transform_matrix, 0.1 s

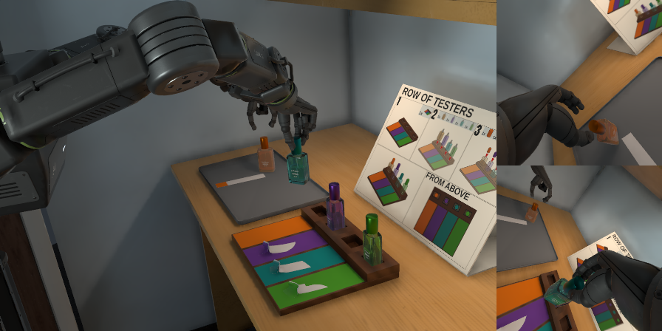R 585 34 239, 2 0 -100, 74 67 1, 16, tips 13 25 104, 20 55 105, 5 53 105, -9 35 47, -18 35 43. L 596 440 151, 0 0 -100, -100 -10 0, 39, tips 13 -14 104, 20 -65 105, 5 -66 106, -8 -33 56, -18 -33 50. Base. Camera 344 -901 604, 13 91 -39, 97 -19 -12
right matrix: -0.670 0.742 0.019 0.585 0.742 0.670 0.000 0.034 -0.012 0.014 -1.000 0.239; gripper: 0.016; thumb: 0.013 0.025 0.104; index: 0.020 0.055 0.105; middle: 0.005 0.053 0.105; ring: -0.009 0.035 0.047; little: -0.018 0.035 0.043
left matrix: 0.098 -0.995 0.000 0.596 -0.995 -0.098 0.002 0.440 -0.003 0.000 -1.000 0.151; gripper: 0.039; thumb: 0.013 -0.014 0.104; index: 0.020 -0.065 0.105; middle: 0.005 -0.066 0.106; ring: -0.008 -0.033 0.056; little: -0.018 -0.033 0.050
base: 0.000 0.000 0.000

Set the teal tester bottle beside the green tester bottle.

right matrix: -0.502 0.865 0.014 0.610 0.865 0.502 0.000 0.006 -0.007 0.012 -1.000 0.240; gripper: 0.001; thumb: 0.013 0.038 0.100; index: 0.019 0.048 0.104; middle: 0.005 0.046 0.102
left matrix: 0.098 -0.995 0.000 0.596 -0.995 -0.098 0.002 0.441 -0.002 0.000 -1.000 0.151; thumb: 0.012 -0.013 0.105; middle: 0.005 -0.066 0.105
